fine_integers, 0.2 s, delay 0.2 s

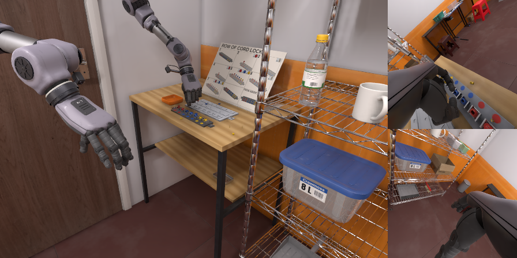R 167 -270 969, 0 0 -100, 100 0 0, 96, tips 15 -12 123, 26 105 124, 5 106 125, -16 106 122, -40 102 103. L 130 347 851, 0 1 -100, -65 76 0, 4, tips 15 -33 109, 22 -60 110, 5 -44 74, -11 -40 66, -27 -37 59. Base. Camera 524 -649 1273, -31 83 -45, 94 34 -1
16653,-27006,96911,-22216,-22198,-1,9600,1503,-1206,12306,2592,10545,12443,500,10635,12532,-1610,10620,12173,-3973,10203,10318,12958,34668,85065,-10964,29395,59,398,1501,-3269,10889,2202,-5977,11003,500,-4358,7406,-1131,-4019,6606,-2702,-3749,5934,0,0,0

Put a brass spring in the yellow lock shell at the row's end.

16673,-27057,96892,-22219,-22204,6,9600,1499,-1201,12307,2592,10539,12445,500,10631,12533,-1610,10615,12175,-3972,10200,10320,21274,31966,86028,-13812,28192,36,427,1510,-3277,10889,2137,-5990,10999,500,-4364,7363,-1144,-4044,6537,-2706,-3748,5943,4,0,-3
